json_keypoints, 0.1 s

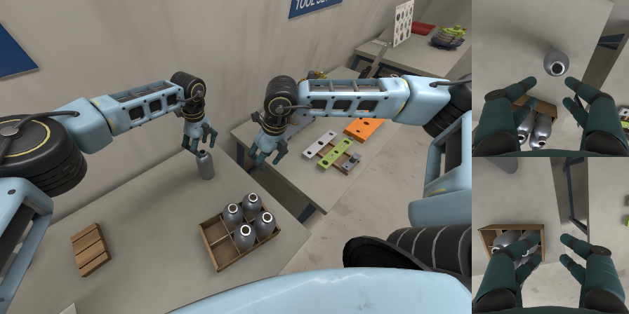R 410 -203 244, 1 0 -100, 22 -98 0, 28, tips 19 -22 131, 19 22 131, -19 23 131, -19 -22 131. L 544 -23 216, -2 0 -100, 59 -80 -1, 41, tips 19 29 131, 19 -28 131, -19 -28 131, -19 28 131. Base. Camera 127 -23 676, 59 -17 -79, -28 -96 0
{"right": {"points": [408.9, -203.5, 364.0, 404.5, -179.3, 244.1, 415.3, -226.6, 244.0], "thumb": [18.5, -22.4, 131.2], "index": [18.6, 22.3, 130.9], "middle": [-18.6, 22.8, 130.7], "ring": [-18.6, -22.2, 131.2]}, "left": {"points": [546.1, -23.2, 335.6, 562.0, -47.8, 215.3, 525.8, 1.0, 215.9], "thumb": [18.8, 28.8, 131.2], "index": [18.6, -28.1, 130.8], "middle": [-18.6, -28.3, 131.2], "ring": [-18.6, 28.3, 130.9]}, "base": [0.0, 0.0, 0.000]}

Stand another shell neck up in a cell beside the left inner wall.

{"right": {"points": [408.6, -203.7, 364.0, 404.3, -179.3, 244.1, 415.1, -226.9, 243.9], "thumb": [18.5, -23.2, 131.1], "index": [18.6, 22.3, 130.8], "middle": [-18.6, 22.7, 130.8], "ring": [-18.6, -22.4, 131.2]}, "left": {"points": [570.8, -18.5, 320.8, 588.9, -43.2, 200.8, 552.6, 5.8, 200.8], "index": [18.6, -27.9, 130.8], "middle": [-18.6, -28.0, 131.2], "ring": [-18.6, 28.4, 130.9]}}
